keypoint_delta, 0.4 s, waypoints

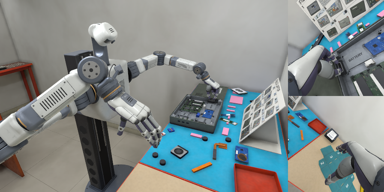R -33 324 439, 0 100 0, 94 0 -33, 96, tips 15 -12 123, 21 106 124, 4 106 125, -13 107 122, -28 104 102. L 450 561 1160, 0 100 -1, -88 0 47, 7, tips 15 -30 125, 16 -61 126, 6 -44 74, -10 -40 66, -21 -39 60. Base. Camera 628, -2 41 91, 100 5 0

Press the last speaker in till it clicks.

R500500500 L500504500506499497494499503t500494499i501509499m500500499r500500499l500500500 B500500500
